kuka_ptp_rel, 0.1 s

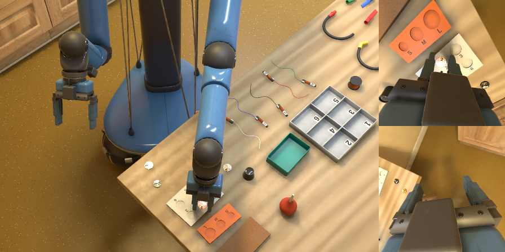R joints 9 10 139 0 -110 11, 511 -284 938, 63 -10 -77, -30 -95 -12, 94. L joints -13 56 42 0 -85 0, 752 58 822, 22 -5 -97, -23 -97 0, 32. Torso joints 540. Camera 1318 -63 2156, -53 7 -85, 11 99 2

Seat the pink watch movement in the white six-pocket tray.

R: PTP_REL {A1 0.02, A2 -0.01, A3 0.06, A4 0.01, A5 -0.03, A6 0.00}
L: PTP_REL {A1 -0.26, A2 -1.00, A3 2.87, A4 -0.15, A5 -1.39, A6 0.23}
L: GRIP(36.7)
